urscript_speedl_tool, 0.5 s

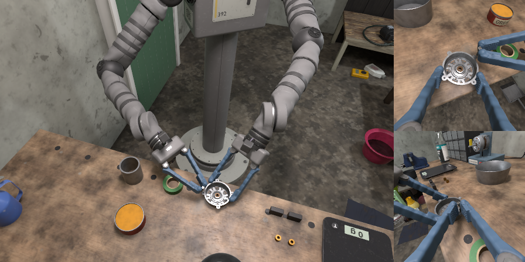R 10 678 362, 68 27 -68, -70 0 -71, 5. L 81 704 371, -52 69 -50, -69 0 72, 67. Camera 727, 0 77 64, 100 0 0

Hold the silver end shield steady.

speedl(in_tool([-0.006, -0.002, 0.007, -0.06, 0.07, 0.02]), a=5) # right
rq_move(241) # right
speedl(in_tool([0.000, 0.000, 0.000, 0.00, 0.00, 0.00]), a=5) # left
rq_move(136) # left
